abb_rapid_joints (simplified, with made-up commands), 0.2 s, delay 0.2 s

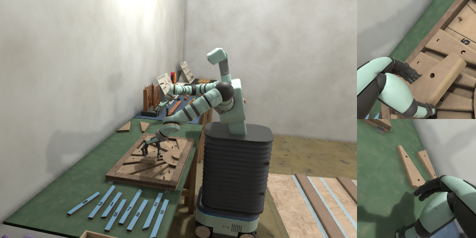R joints 76 49 -53 111 81 -83 59, 541 -50 66, 1 0 -100, 76 65 0, 64, tips 12 1 104, 18 78 105, 3 78 105. L joints 56 124 -80 96 164 -29 -46, 414 601 68, 1 0 -100, -100 7 -1, 48, tips 13 -8 105, 18 -67 105, 3 -70 105. Torso joints 144. Base. Camera 78 1668 638, 18 -93 -32, -98 -21 4
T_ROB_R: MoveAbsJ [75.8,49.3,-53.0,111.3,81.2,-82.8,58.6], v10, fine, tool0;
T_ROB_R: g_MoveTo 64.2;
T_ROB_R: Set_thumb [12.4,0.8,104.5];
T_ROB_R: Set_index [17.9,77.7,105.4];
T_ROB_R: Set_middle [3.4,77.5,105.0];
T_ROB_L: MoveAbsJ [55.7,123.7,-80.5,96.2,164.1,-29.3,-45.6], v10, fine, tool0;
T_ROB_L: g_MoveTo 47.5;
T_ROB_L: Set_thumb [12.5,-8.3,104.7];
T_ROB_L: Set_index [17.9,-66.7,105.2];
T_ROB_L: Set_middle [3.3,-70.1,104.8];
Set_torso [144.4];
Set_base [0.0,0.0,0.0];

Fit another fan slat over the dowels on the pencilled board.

T_ROB_R: MoveAbsJ [75.7,49.2,-53.1,111.1,81.1,-82.7,58.4], v10, fine, tool0;
T_ROB_R: g_MoveTo 63.8;
T_ROB_R: Set_thumb [12.2,1.1,104.5];
T_ROB_R: Set_index [18.0,78.4,105.4];
T_ROB_R: Set_middle [3.4,78.2,105.0];
T_ROB_L: MoveAbsJ [97.4,129.4,-118.6,85.3,163.9,-48.3,-53.9], v1000, fine, tool0;
T_ROB_L: g_MoveTo 32.5;
T_ROB_L: Set_thumb [15.3,-29.3,101.7];
T_ROB_L: Set_index [17.6,-51.0,102.4];
T_ROB_L: Set_middle [3.3,-64.8,103.9];
Set_base [0.1,-0.1,0.0];
